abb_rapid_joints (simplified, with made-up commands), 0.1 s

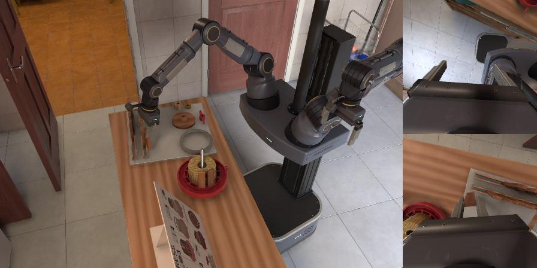R joints -9 50 -11 69 -15 51 9, 640 -201 171, 21 0 -98, 0 -100 0, 26. L joints -4 -33 -10 110 -25 100 -10, 180 360 404, 0 0 -100, 0 -100 0, 110. Torso joints 531. Base. Camera 1014 874 1233, -37 -62 -69, -85 52 0
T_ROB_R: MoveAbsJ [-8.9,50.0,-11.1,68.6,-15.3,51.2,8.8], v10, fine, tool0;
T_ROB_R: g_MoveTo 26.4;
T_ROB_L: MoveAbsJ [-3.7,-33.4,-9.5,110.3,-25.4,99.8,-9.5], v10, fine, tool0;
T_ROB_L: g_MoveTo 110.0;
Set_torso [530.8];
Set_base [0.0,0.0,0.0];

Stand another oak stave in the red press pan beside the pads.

T_ROB_R: MoveAbsJ [-9.5,46.2,-7.3,77.0,-18.1,47.9,4.3], v400, fine, tool0;
T_ROB_R: g_MoveTo 0.0;
T_ROB_L: MoveAbsJ [-3.7,-33.4,-9.6,110.4,-25.4,99.7,-9.5], v10, fine, tool0;
Set_base [-0.2,-0.1,0.0];
